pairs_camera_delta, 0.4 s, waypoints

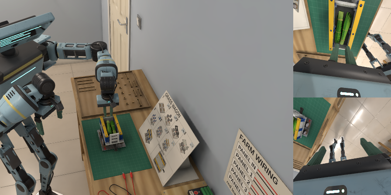R -412 113 1321, -4 80 59, -42 52 -74, 110. L -207 87 1656, -6 76 65, -98 9 -20, 21. Base. Camera 1220, 5 -81 -59

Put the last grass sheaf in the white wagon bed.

R: position x=+0 y=+0 z=+0 | L: position x=+9 y=-35 z=-33 rotation rx=-4.0 ry=+0.4 rz=-0.8 grip=+57
